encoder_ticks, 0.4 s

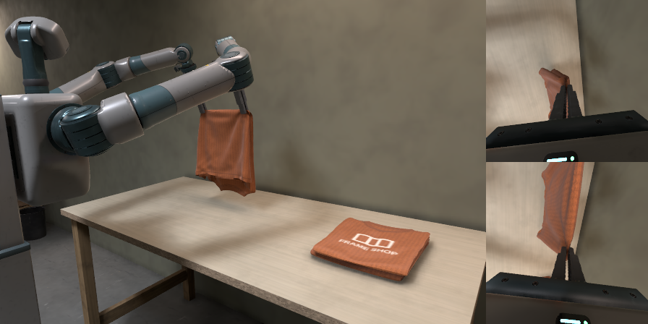R joints 112 28 -86 76 -91 93 -44, 764 -183 436, 37 0 -93, 93 3 37, 6. L joints 115 14 -92 70 93 -90 -32, 757 50 436, 37 0 -93, 93 2 37, 5. Torso joints 707. Base. Camera -362 -1094 503, 76 62 -19, 63 -78 -3
3317,2367,1065,2911,1009,3106,1551,6,3354,2204,1003,2846,3103,1026,1681,5,707,0,0,2048

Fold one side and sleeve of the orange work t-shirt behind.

3317,2367,1066,2912,1009,3106,1551,5,3354,2202,1003,2844,3103,1025,1682,1,707,8,-104,2048
